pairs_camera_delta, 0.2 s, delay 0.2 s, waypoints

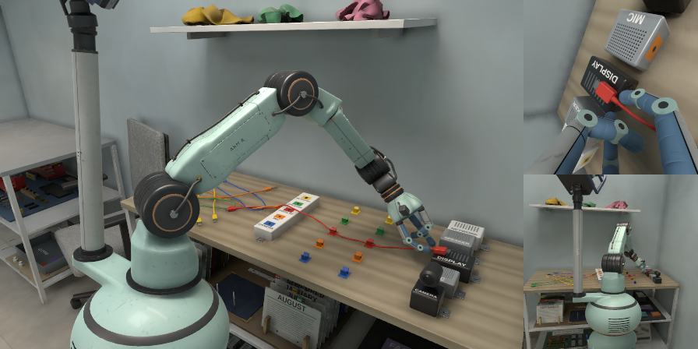R 452 182 996, 56 80 -21, -48 52 71, 31, tips 0 28 102, 19 11 146, -18 10 146. Base. Camera 622, -3 -93 -37

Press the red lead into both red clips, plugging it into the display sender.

position x=+0 y=+0 z=-1 rotation rx=+0.2 ry=-0.2 rz=+0.7 grip=-5 thumb thumb_x=+0 thumb_y=+0 thumb_z=+0 index index_x=-4 index_y=-2 index_z=+0 middle middle_x=+4 middle_y=-2 middle_z=+0 | base forward=+0 left=+0 turn_left=+0.0
